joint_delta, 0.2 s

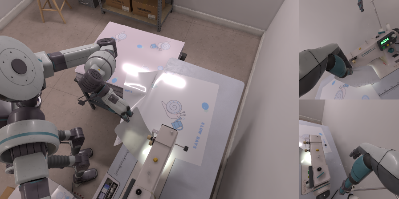R joints 15 77 70 112 89 -108 10, 442 -626 497, 0 0 -100, 100 0 0, 119, tips 21 -14 152, 30 130 154, 6 130 155. L joints 102 18 -60 136 47 -89 51, 504 -183 341, 21 -23 -95, -61 73 -31, 0, tips 20 -47 154, 25 -63 155, 9 -55 79. Torso joints 387. Camera 486 -628 1303, 14 46 -88, 94 -34 -2

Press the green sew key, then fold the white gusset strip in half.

R501501501500501500501500 L559485542459590466496500t502482494i503516493m500500500 T499
